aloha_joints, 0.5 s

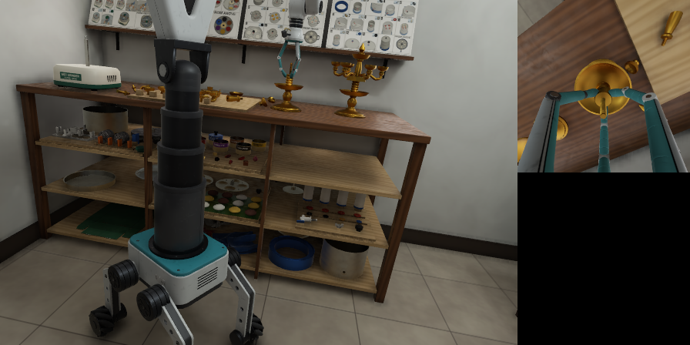R joints 12 139 -89 105 -18 34 136, 104 -694 957, 1 -1 -100, 87 -50 1, 23, tips 0 -18 198, 13 9 198, -17 11 199. Torso joints 372. Base. Camera -781 608 1016, 58 -75 -33, -77 -63 10
[0.201, 2.418, -1.553, 1.830, -0.315, 0.601, 2.366, 0.13, 0.000, -0.018, 0.198, 0.013, 0.009, 0.198, -0.017, 0.011, 0.199, 0.372, 0.000, 0.000, 0.000]

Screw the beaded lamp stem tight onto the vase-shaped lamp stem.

[0.220, 2.412, -1.549, 1.810, -0.355, 0.627, 2.281, 0.13, 0.000, -0.019, 0.198, 0.015, 0.010, 0.199, -0.018, 0.011, 0.199, 0.372, 0.000, 0.000, 0.000]
